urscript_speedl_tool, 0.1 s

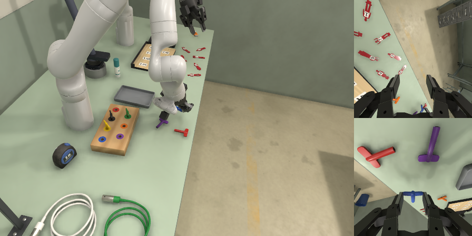R 67 646 714, 19 86 47, -86 -8 50, 41. L 146 506 1118, 47 85 -25, 68 -53 -50, 56. Camera 717, 7 71 71, 100 -9 0

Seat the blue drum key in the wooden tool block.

speedl(in_tool([0.042, 0.039, -0.074, -0.09, 0.30, 0.46]), a=5) # right
rq_move(162) # right
speedl(in_tool([0.000, 0.000, 0.000, 0.00, 0.00, 0.00]), a=5) # left
rq_move(88) # left
